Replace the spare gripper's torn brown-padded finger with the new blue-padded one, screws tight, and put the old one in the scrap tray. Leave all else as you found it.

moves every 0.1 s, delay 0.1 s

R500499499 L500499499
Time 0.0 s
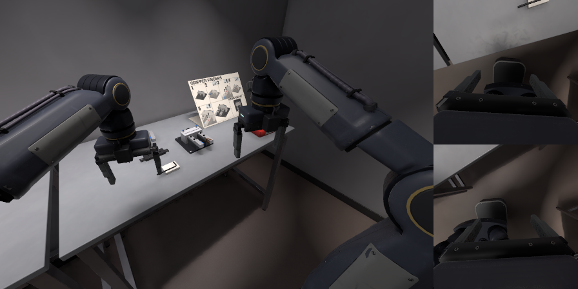C535 R528565340500600500595500532110e567536279 L445580329500600500595500532110e428537254 E482534

R500498499 L500498499
R500493499e500494500 L500493499e500494500
R500486498e500486500 L500487499e500486500
R500480498e500480500 L500480498e500480500
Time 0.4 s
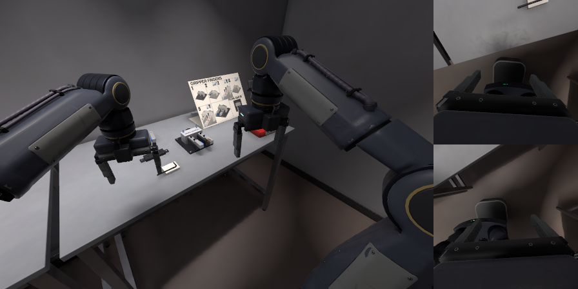C535 R528564340500600500595500532110e567536279 L445580329500600500595500532110e428537254 E482534

R500476499e499479501 L500475498e500479501
R500473499e499479503 L500472499e501479502
R500474499e499479502 L500475499e501479501
R500478499e500479501 L500479499e500479501
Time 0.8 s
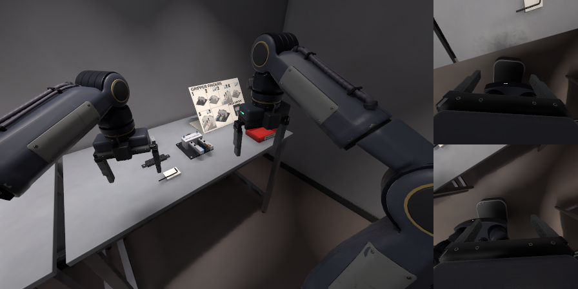C535 R528563340500600500595500532110e566536279 L445578329500600500595500532110e428537255 E482534

R500479499e500479500 L500479499e500479500
R500478499e500478500 L500478499e500478501
R499478499e500478500 L500478499e500478500
R500478499e500478500 L500479499e500478500
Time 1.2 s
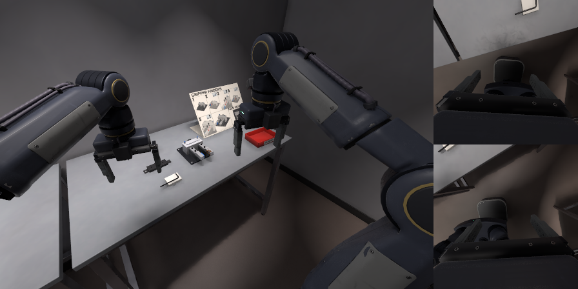C535 R528563340500600500595500532110e566536279 L445578329500600500595500532110e428537255 E482534

R500477499e500478500 L500477499e500478500
R500477498e500478500 L500476498e500478500
R500478498e500479500 L499477498e500479500
R500479499e500479500 L500479499e500479500
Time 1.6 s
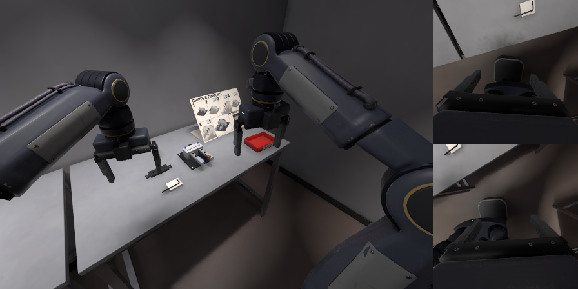C535 R528563340500600500595500532110e566538279 L445578329500600500595500532110e428538255 E482534

R500478499e500479500 L500479499e500479501
R500481499e500479500 L500482499e499479500
R500485498e501479498 L500485499e499479499
R499492498e501487498 L500492499e499487499
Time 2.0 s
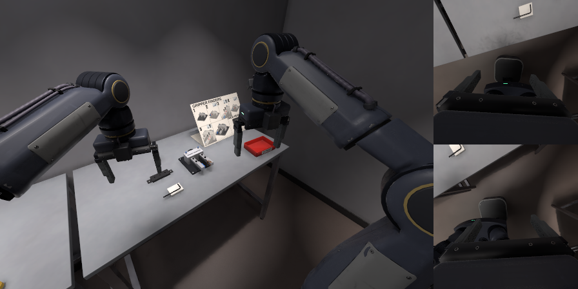C535 R528564340500600500595500532110e567536279 L445580329500600500595500532110e428537254 E482534

Re500496500
R500499499
hold
hold
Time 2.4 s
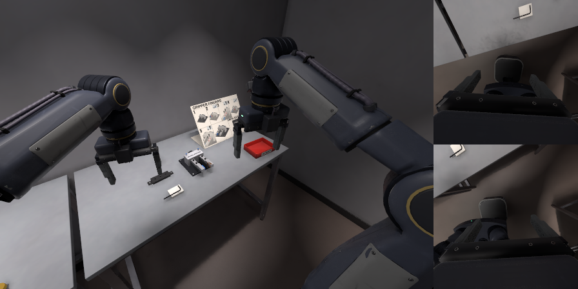C535 R528565340500600500595500532110e567536278 L445580329500600500595500532110e428537254 E482534

L500499498
B501498501
B505494503
B510487506
B515481508
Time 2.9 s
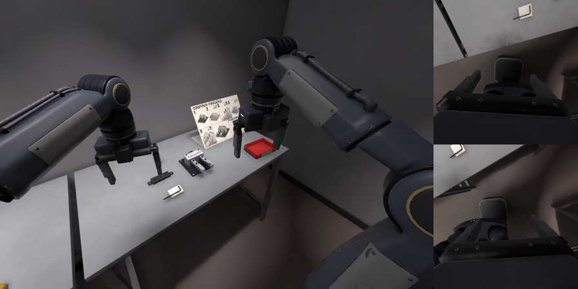C535 R528565340500600500595500532110e567536278 L445580330500600500595500532110e428537255 E482534

B520474511
B525469514
B530463517
B534459519
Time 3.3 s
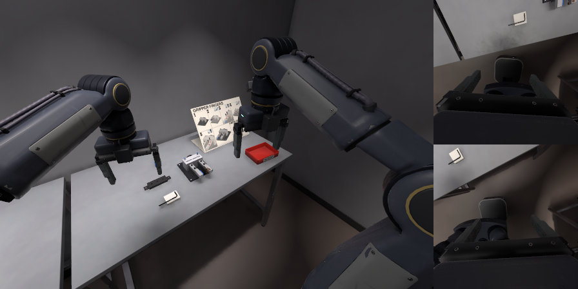C535 R528565340500600500595500532110e567536279 L445580330500600500595500532110e428537255 E482534

R501500500 B536455520
B540451523
B543448524
B545445525
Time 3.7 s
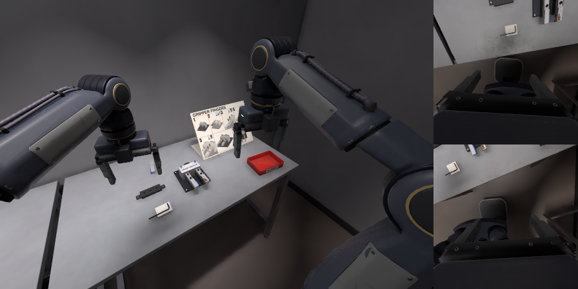C535 R528565340500600500595500532110e567536279 L445580330500600500595500532110e428537255 E482534

B545444525
B547443526
B547443526
B545445525
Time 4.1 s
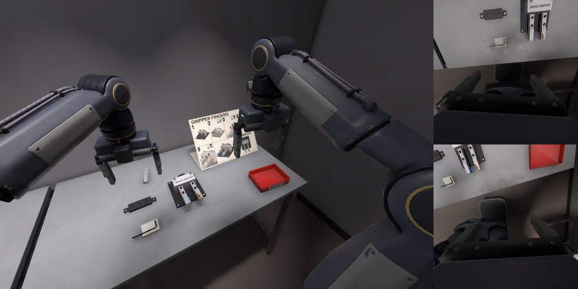C535 R528565340500600500595500532110e565536275 L445580329500600500595500532110e426537252 E482534

B544446525
B542448524
B539451522
B537455520
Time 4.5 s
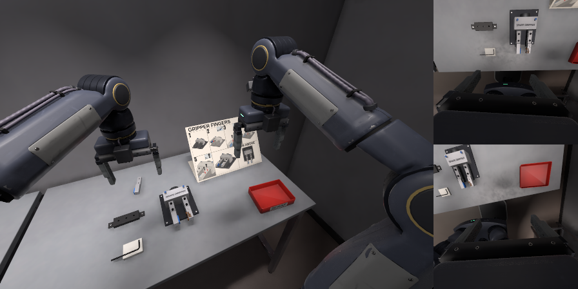C535 R528565340500600500595500532110e565536275 L445580329500600500595500532110e426537252 E482534

B534459519
B530463517
B525468514
B521473512
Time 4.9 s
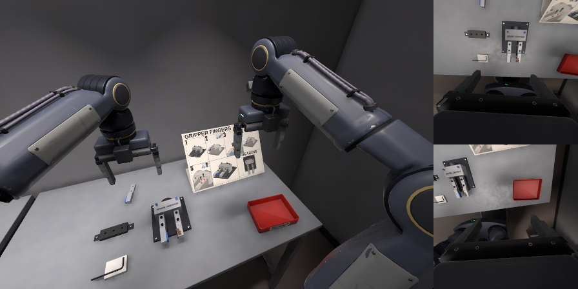C535 R528565339500600500595500532110e567536278 L445580329500600500595500532110e428537254 E482534

B516481509
B511487506
B505493503
hold
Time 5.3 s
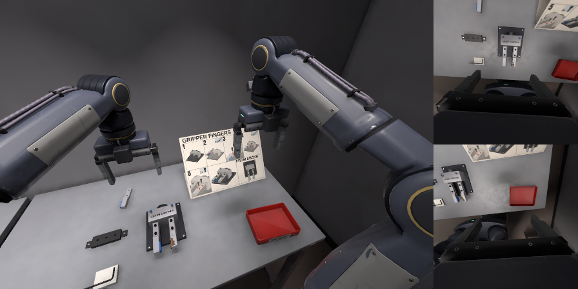C535 R528565339500600500595500532110e567536278 L445580329500600500595500532110e428537253 E482534

hold
hold
hold
hold
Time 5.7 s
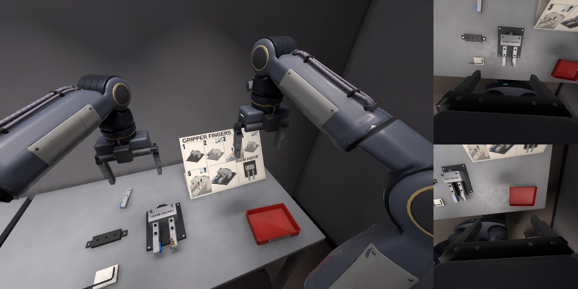C535 R528565340500600500595500532110e567536279 L445580329500600500595500532110e428537254 E482534

hold
hold
E510508
E536527
E568552
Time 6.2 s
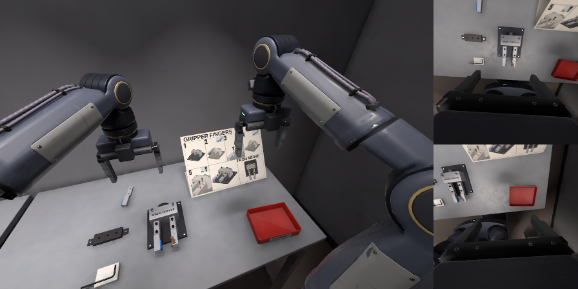C537 R533564339500600500596500528110e569536276 L449579332500600500596500528110e429536258 E484536

E595573
E603579
E589569
E558545
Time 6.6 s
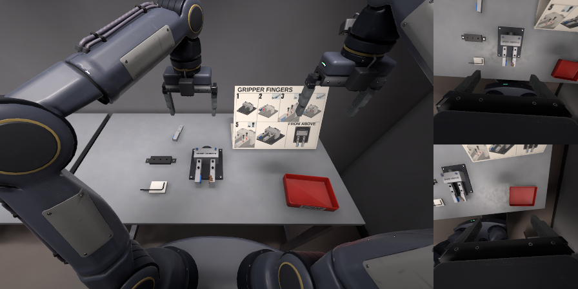C552 R570558325500600500600500493110e582530254 L489573348500600500600500493110e445530285 E505552

hold
hold
hold
hold
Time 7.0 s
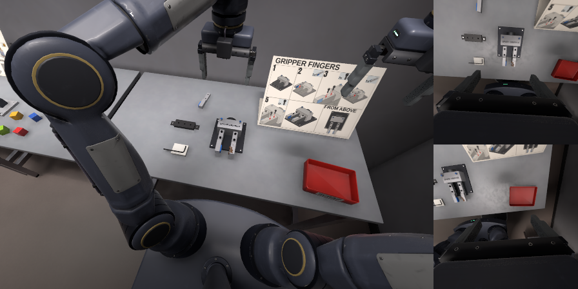C559 R583556316500600500598500478110e585528244 L507571351500600500598500478110e454528295 E513558

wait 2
R488506501501500503493 L491509497500506500494
R475515503502500507480 L482520496500512500483
R460523505503499512500 L470532494500519500500
R451528507503499515467 L463539492500524500471
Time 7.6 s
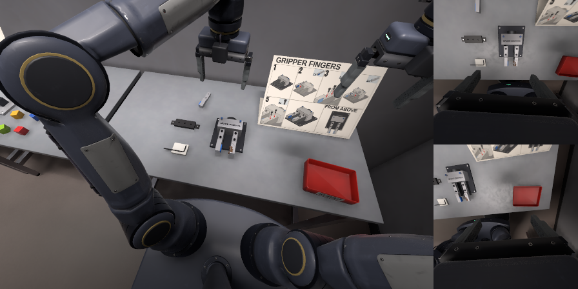C559 R577560317493600502597507478102e584527242 L502577350500600500594500467106e447527292 E513558

R445532508503500516500 L459544491500527500500
R445532509504500516482 L461544492500527500485
R445531508504500517500 L461544492500528500500
R444532508504500518486 L459545491500528500489
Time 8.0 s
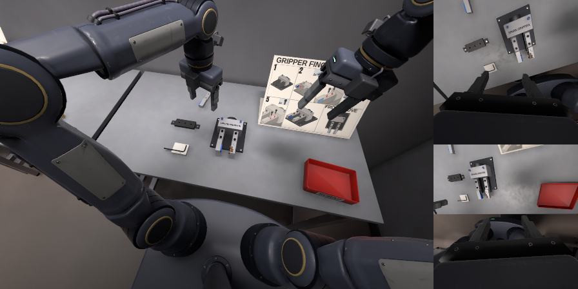C559 R554574321471595506593530480062e584527241 L486596347500600500575500434070e437527285 E513558

R444532508505500518500 L459545491500528500500
R446531509505499517487 L461544492500527500489
R445531509504499517500 L460545491500528500500
R448529508504500516492 L460544492501528500490
